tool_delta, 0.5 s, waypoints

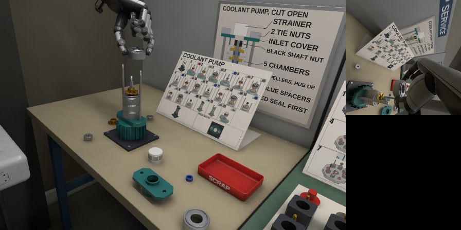R -112 151 845, 16 82 -55, 97 -2 25, 34, tips 22 28 176, 22 103 178, 9 64 89, -15 61 80, -31 59 72. Base. Camera 457, 3 41 91, 100 -7 0

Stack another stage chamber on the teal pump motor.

R478476556505498505484t501515497i501486497m500500500r500500500l501500500 B500500500
